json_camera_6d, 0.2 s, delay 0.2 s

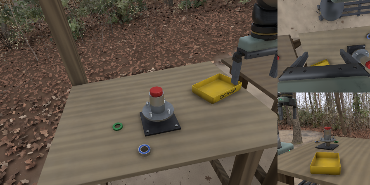R 344 -48 528, 13 83 54, -98 18 -3, 110. Base. Camera 539, -13 -83 -54
{"arm": {"position": [0.344, -0.048, 0.528], "rotation": [0.124, 0.530, -0.839, -0.984, 0.178, -0.033], "gripper": 0.110}, "base": [0.000, 0.000, 0.000]}

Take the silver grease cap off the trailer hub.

{"arm": {"position": [0.325, -0.048, 0.537], "rotation": [0.115, 0.531, -0.839, -0.985, 0.173, -0.025], "gripper": 0.078}, "base": [0.000, 0.000, 0.000]}
